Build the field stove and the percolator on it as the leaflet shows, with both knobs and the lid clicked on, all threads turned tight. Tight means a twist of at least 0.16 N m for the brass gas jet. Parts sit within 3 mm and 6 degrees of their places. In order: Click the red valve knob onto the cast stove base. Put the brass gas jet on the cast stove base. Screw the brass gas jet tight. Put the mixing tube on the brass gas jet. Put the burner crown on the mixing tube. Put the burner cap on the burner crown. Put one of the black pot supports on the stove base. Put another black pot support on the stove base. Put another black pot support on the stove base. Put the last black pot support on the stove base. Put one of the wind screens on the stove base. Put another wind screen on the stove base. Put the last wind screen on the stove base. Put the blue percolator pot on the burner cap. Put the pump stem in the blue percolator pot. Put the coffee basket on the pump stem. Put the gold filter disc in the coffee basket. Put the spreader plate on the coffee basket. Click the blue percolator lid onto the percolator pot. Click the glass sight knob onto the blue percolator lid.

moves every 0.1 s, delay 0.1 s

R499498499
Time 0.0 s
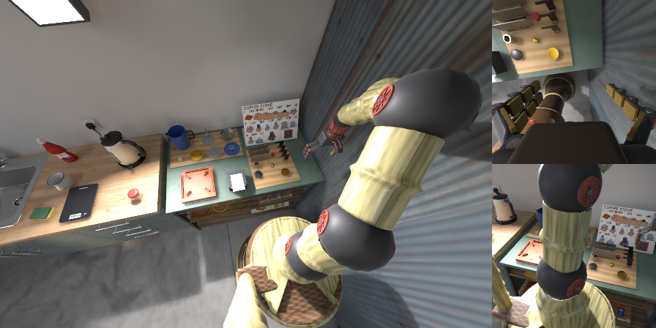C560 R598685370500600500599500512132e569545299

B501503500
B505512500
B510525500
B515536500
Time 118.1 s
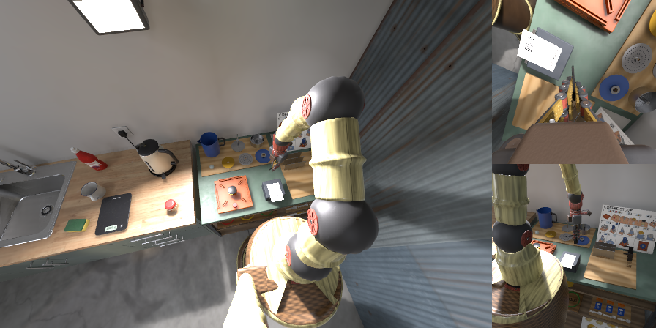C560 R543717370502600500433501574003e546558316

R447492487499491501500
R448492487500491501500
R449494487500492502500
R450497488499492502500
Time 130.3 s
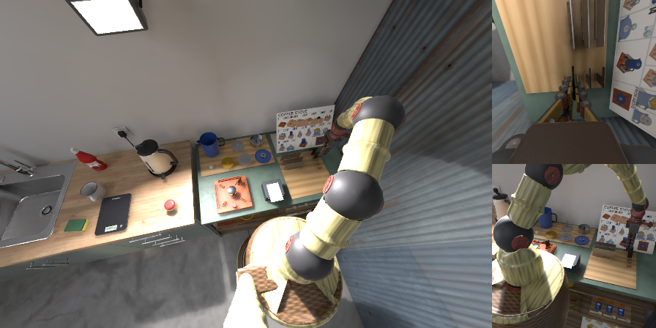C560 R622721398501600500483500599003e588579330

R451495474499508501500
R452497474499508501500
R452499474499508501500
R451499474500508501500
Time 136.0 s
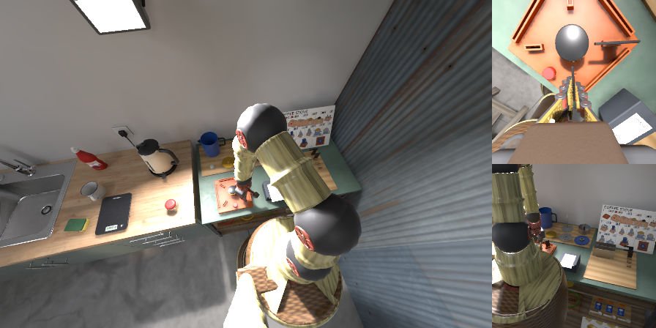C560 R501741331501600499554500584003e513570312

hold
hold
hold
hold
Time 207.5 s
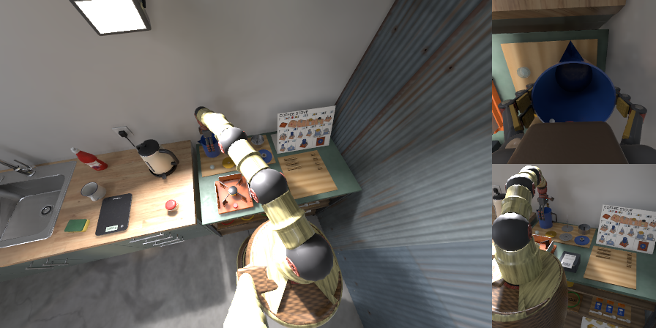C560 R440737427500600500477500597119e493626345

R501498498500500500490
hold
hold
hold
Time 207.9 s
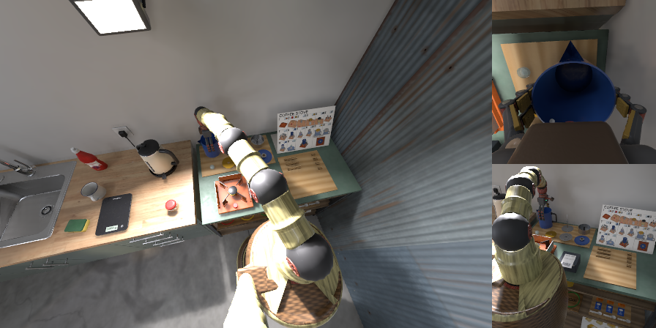C560 R440737427500600500477500597119e493626345

hold
R502489497
R502479497
R502465498
R504457495
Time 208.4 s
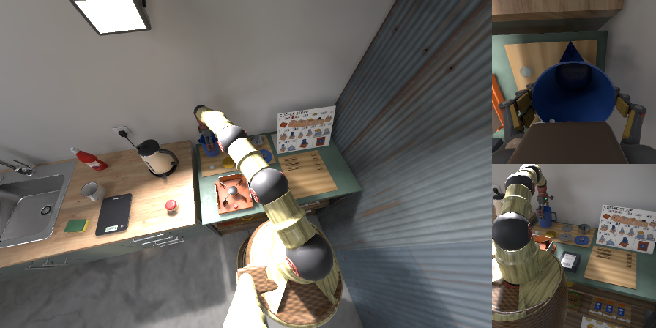C560 R441732426500600500477500597119e494623344

R509457485
R514461475
R518468465
R521474458
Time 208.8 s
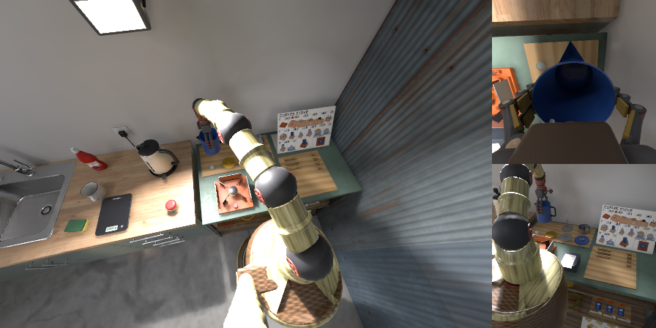C560 R444716419499600501477499597119e496603339

R523481454
R523483454
R524486453
R524487453
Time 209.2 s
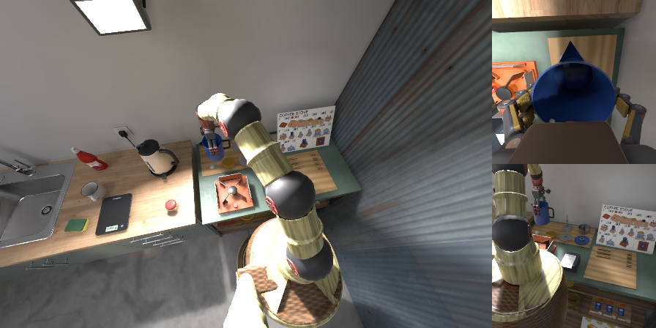C560 R454709400499600501478499597119e502582329

R524487453
R524486453
R524487452
R524487452499501499500
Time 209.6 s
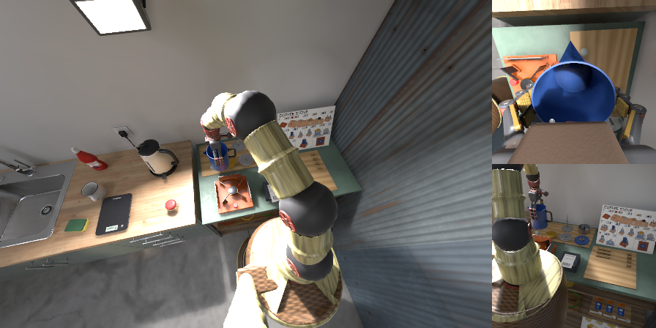C560 R464705380499600501478499597119e508567317

R524487452
R524487453
R524488453
R523490454499500500500
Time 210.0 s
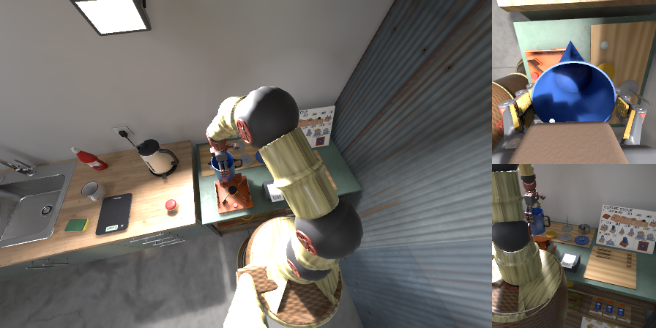C560 R474701361500600501478499598119e515555304

R521495459
R518502466
R512511477
R507518487
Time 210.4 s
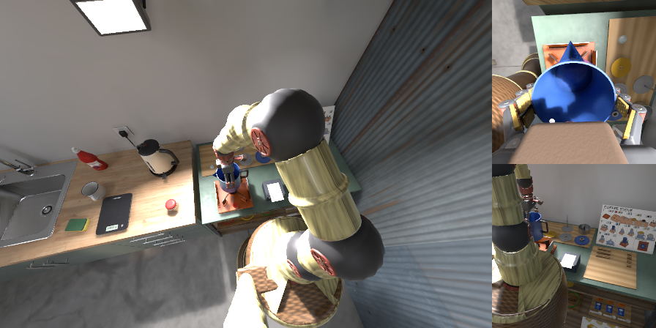C560 R482701345499600501478499598119e520549295

R504520494
R502516498
R502507498
hold
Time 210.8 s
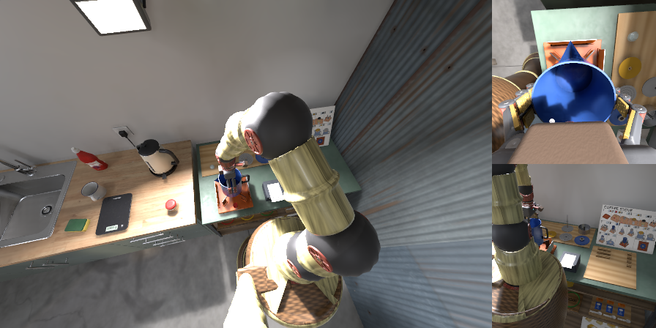C560 R484710343500600500478500598119e518553297

hold
hold
hold
R500498500
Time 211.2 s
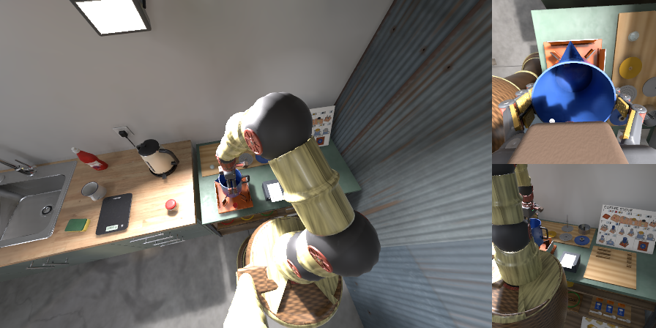C560 R483710343500600500478500598119e518553298

R500498500
hold
R501497499
hold
hold
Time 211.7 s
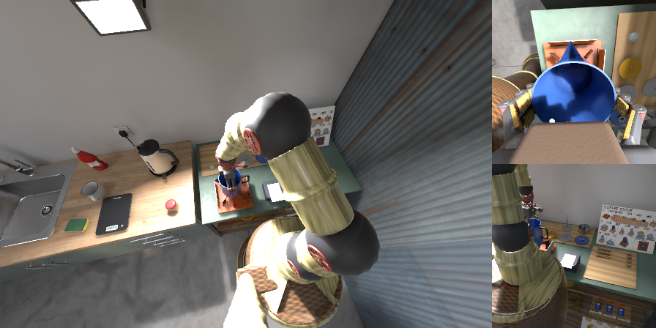C560 R483710343500600500478500598119e518553298

R501501499
R502505499
R502506499
R501505500500500500513
hold
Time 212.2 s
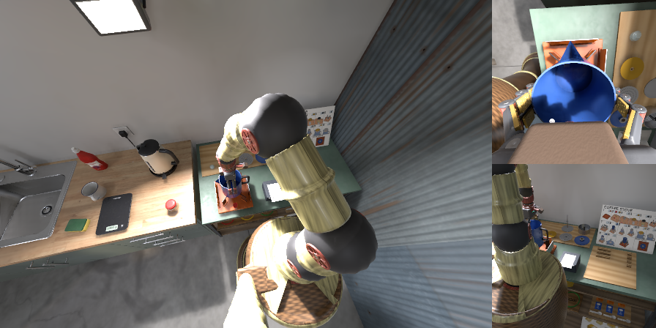C560 R483713343500600500478500598119e517555299

hold
hold
hold
hold
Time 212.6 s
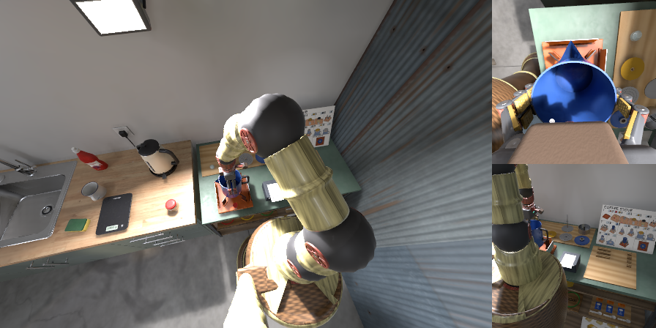C560 R483713343500600500478500598125e516555300

hold
hold
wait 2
R503498498
hold
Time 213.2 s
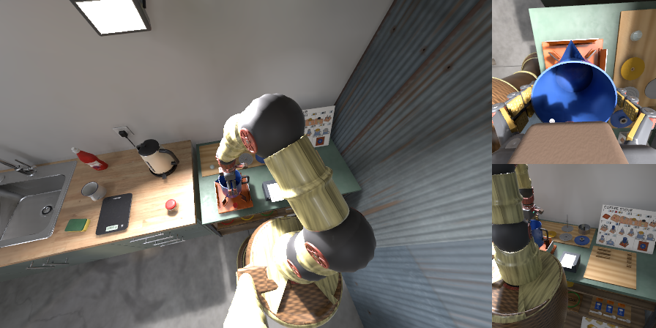C560 R483713343500600500478500598132e516555300

R502498498
hold
hold
R501489499
R501477499
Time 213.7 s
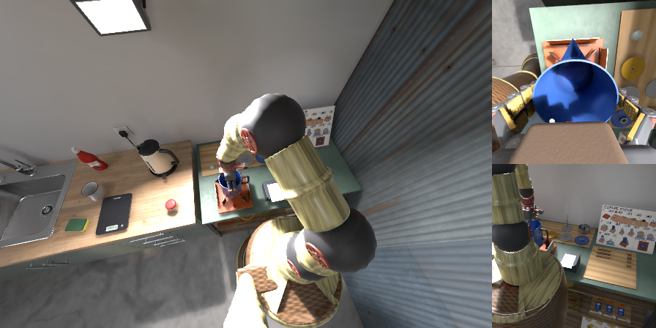C560 R484713343500600500478500598132e516555300

R501463500
R502454499
R502451500
R501454503500501500460
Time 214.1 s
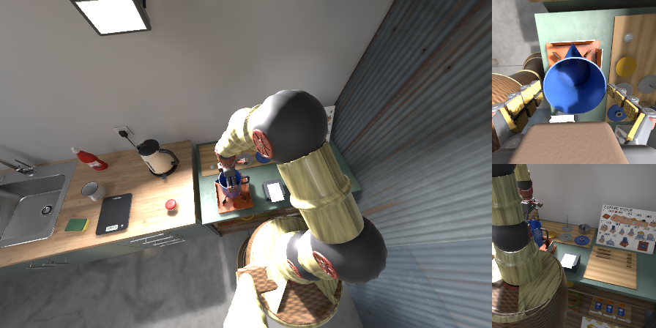C560 R484700342500600500478500598132e522548292

R501464511499503500460
R502477521499506499460
R503491535499509499500
R504502545500512500500
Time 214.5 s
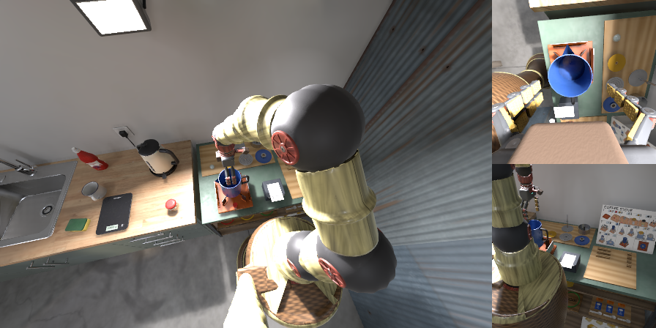C560 R484684350500600499485501599132e526543291

R505511550501514500460
R506516550501515500460
R506518550501515500460
R506519550502515500460
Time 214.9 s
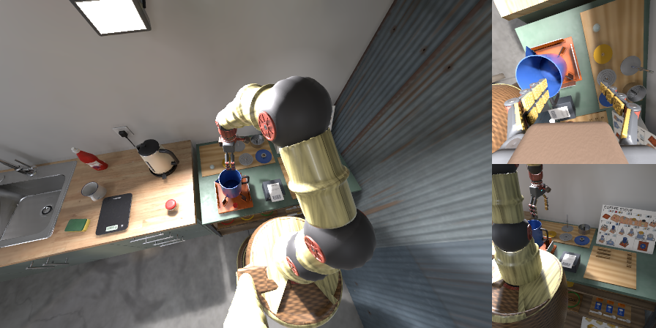C560 R485689368500600498503502600107e523549302

R505519550502514500460
R505519550502514500460
R505519550502515500460
R505519550501515500460
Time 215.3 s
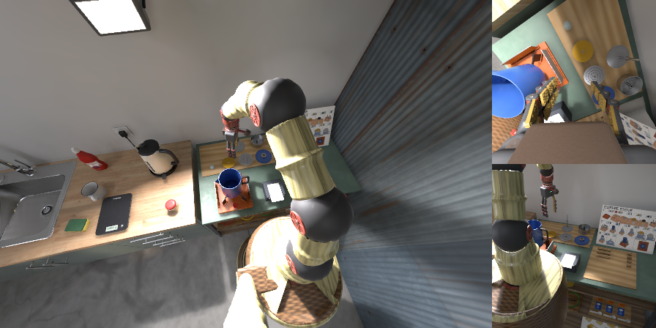C560 R486698390500600499524501597070e520561318

R505519551501515500500
R505519551502515500500
R505519550502514500500
R505519549502514500500
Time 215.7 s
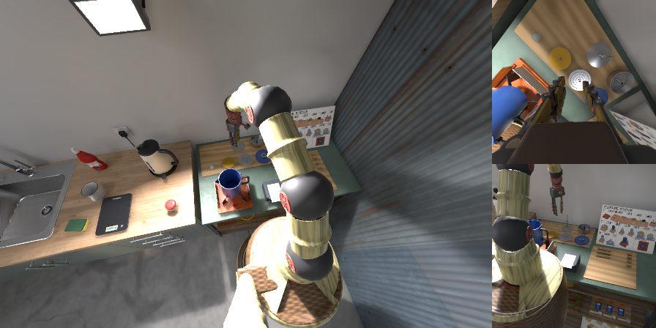C560 R488706412500600498545501589034e519576333

R504518547502514500500
R504516542502512500500
R503511532502509501500
R502507520501507501500
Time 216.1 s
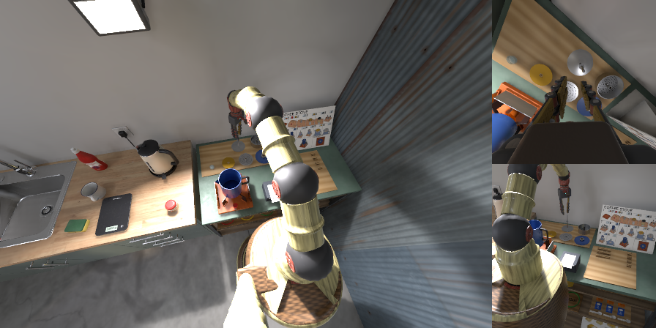C560 R489715432501600499562501579030e519594346

R502501509
hold
R501498499
R501499499501500500500
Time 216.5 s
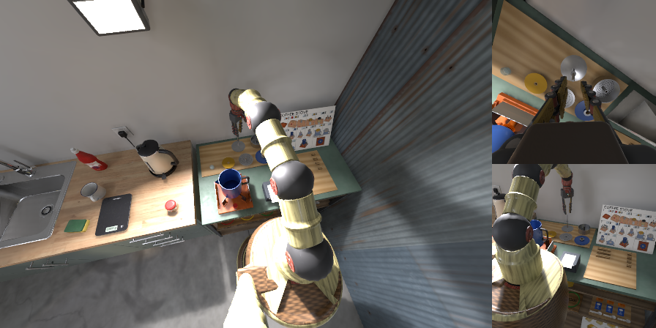C560 R489717438500600499567501574030e519600349

R501501499
R499508499
R497517499
R498526499
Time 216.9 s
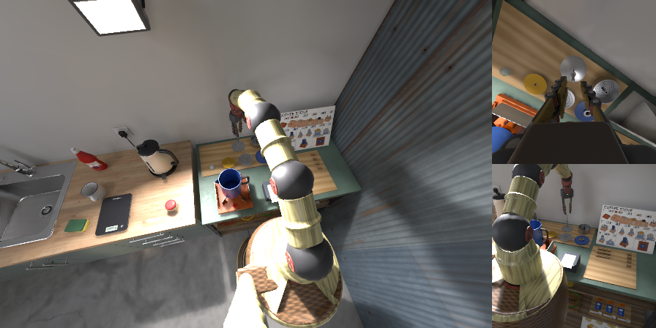C560 R489719439500600500567500574030e519601350

R500532499
R501533498
R502529498
R502520498
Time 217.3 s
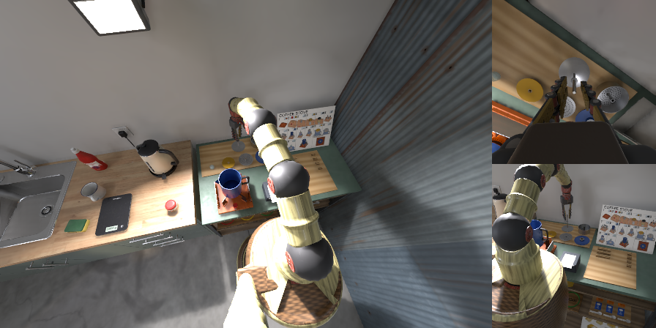C560 R488732439500600499567501574030e518611352

R501513498
R501504499
R501500498501500500500
hold
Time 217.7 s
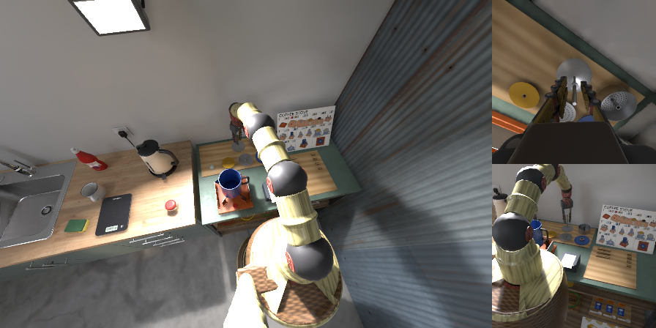C560 R488739438500600499567500574030e517616353

R501498499500500500470
hold
hold
hold
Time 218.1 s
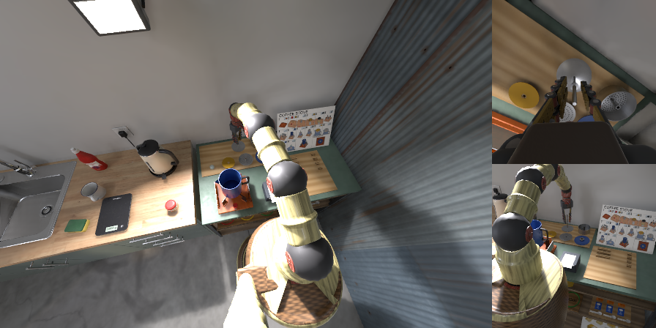C560 R488739439500600500567500575030e517616353

hold
R501498498
hold
hold
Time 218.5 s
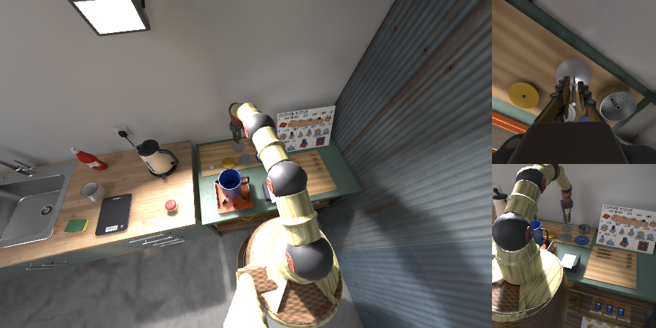C560 R488739439500600500567500574016e517616353

hold
hold
hold
hold
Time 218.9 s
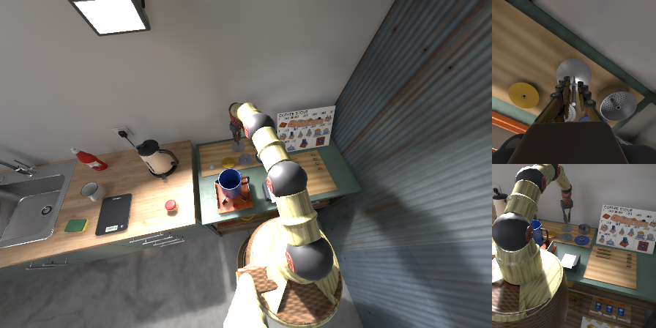C560 R488739439500600500567500575015e517616353

R502489498
R502479499
R501465500
R501456498
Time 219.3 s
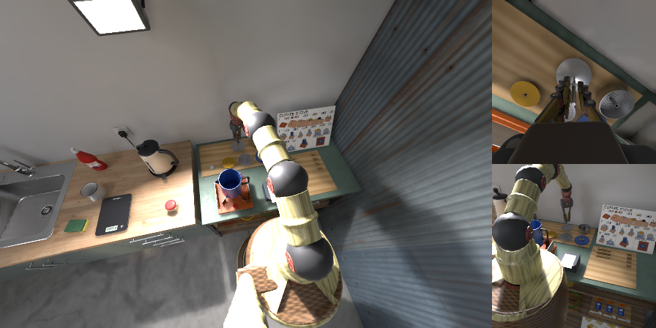C560 R488736438500600500567500574015e517612352

R501449498
R501448497
R500451491
R500454482
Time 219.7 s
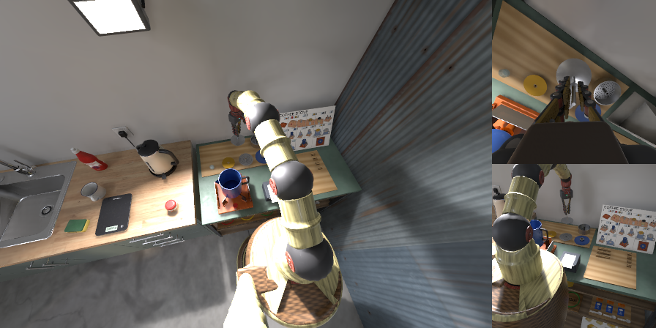C560 R488716438500600500567500575015e518599349

R499458470
R498461462
R498466456
R498470454
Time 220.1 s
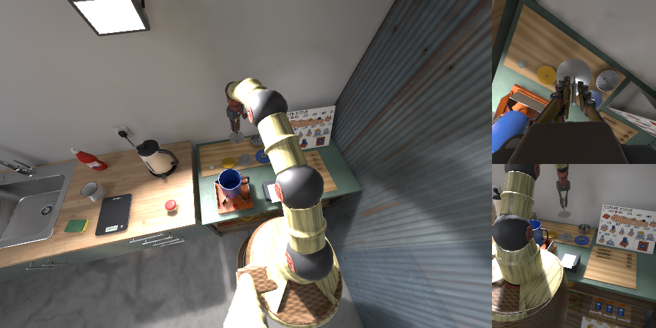C560 R487699427500600501567499574015e520580338

R498474453
R498475452
R498475451
R498475451
